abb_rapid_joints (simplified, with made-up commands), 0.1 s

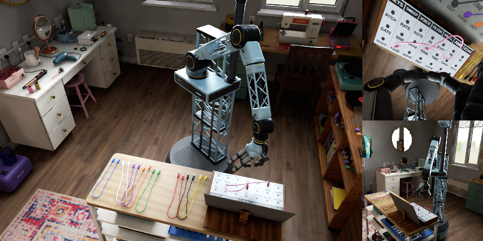R joints -86 48 -11 96 7 35 98, 228 693 198, 8 1 -100, 90 -42 7, 21, tips 0 -23 158, 30 124 157, 0 21 160, -30 125 157. Torso joints 613. Base. Camera 1189 1318 1410, -46 -62 -63, -80 60 0
MoveAbsJ [-86.1,47.9,-11.3,96.3,7.2,35.0,97.6], v10, fine, tool0;
g_MoveTo 20.6;
Set_thumb [0.0,-23.3,157.6];
Set_index [30.3,124.5,156.8];
Set_middle [0.0,20.6,159.8];
Set_ring [-30.3,124.6,156.8];
Set_torso [612.9];
Set_base [0.0,0.0,0.0];

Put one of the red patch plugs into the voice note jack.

MoveAbsJ [-82.0,45.4,-11.0,102.2,6.9,31.6,93.5], v400, fine, tool0;
g_MoveTo 20.3;
Set_thumb [0.0,-23.1,157.6];
Set_index [30.3,124.8,156.4];
Set_middle [0.0,20.4,159.8];
Set_ring [-30.3,124.6,157.3];
Set_base [-0.1,0.0,0.0];
